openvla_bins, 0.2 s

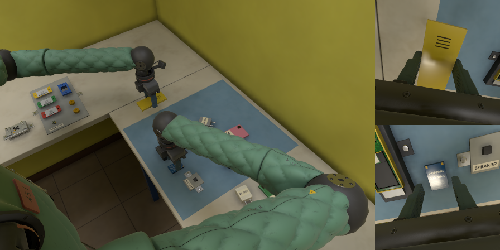R -49 134 1047, 7 64 76, 54 62 -57, 48. L -149 -101 1183, 6 65 76, 54 62 -57, 52. Camera 922, -6 -65 -76

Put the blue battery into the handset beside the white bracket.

131 134 136 127 128 128 111 128 128 128 128 128 128 97
